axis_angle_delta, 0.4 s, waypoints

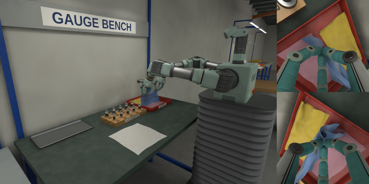R 690 -95 984, 43 0 -90, -90 0 -43, 4, tips 0 -8 146, 8 7 147, -9 7 147. L 690 102 984, 43 0 -90, 90 0 43, 3, tips 0 8 146, 9 -7 147, -8 -7 147. Base. Camera -192 1156 1372, 64 -72 -26, -75 -67 0

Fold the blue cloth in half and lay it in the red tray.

right position: 3.0 -0.1 -0.7; rotation: 0.02 -1.00 0.00 3.0; gripper: 0.0; thumb: 0.0 0.6 -0.3; index: 0.1 -0.2 0.0; middle: 0.0 -0.1 0.0
left position: 2.9 0.0 -0.7; rotation: -0.02 -1.00 -0.04 3.1; gripper: 0.0; thumb: 0.0 -0.6 -0.3; index: 0.0 0.2 0.0; middle: 0.0 0.2 0.0
base: 0.0 0.0 0.0
